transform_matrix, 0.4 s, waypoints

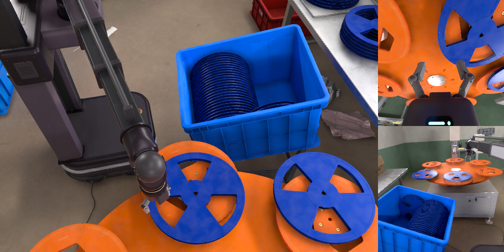R 232 -856 937, 0 0 -100, 87 49 0, 60. Camera 242 -1259 1809, 12 59 -80, 98 -21 -1
matrix: -0.492 0.871 -0.002 0.232 0.871 0.492 -0.002 -0.856 -0.001 -0.003 -1.000 0.937; gripper: 0.060

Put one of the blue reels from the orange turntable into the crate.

matrix: -0.492 0.871 -0.002 0.231 0.871 0.492 -0.002 -0.856 -0.001 -0.003 -1.000 0.889
